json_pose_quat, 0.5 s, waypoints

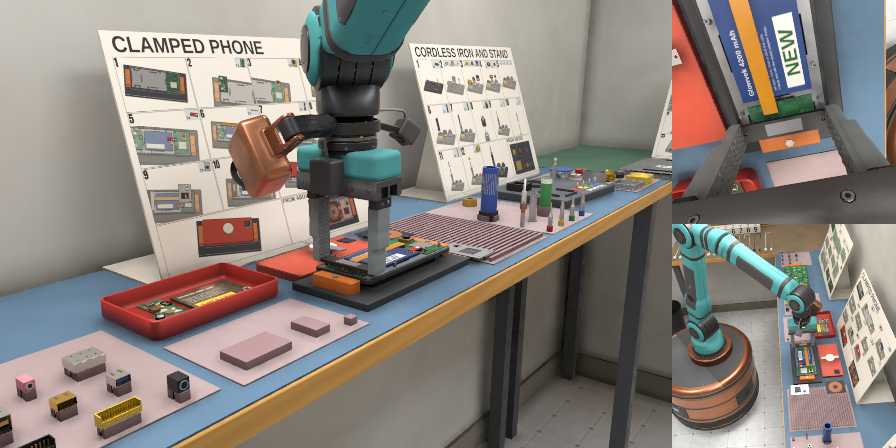R 494 -503 44, 0 -1 -100, -98 20 0, 69. Camera 179 99 248, 47 -85 -24, -88 -48 -1
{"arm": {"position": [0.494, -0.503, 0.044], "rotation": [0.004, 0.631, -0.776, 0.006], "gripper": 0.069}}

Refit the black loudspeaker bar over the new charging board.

{"arm": {"position": [0.494, -0.503, 0.042], "gripper": 0.084}}
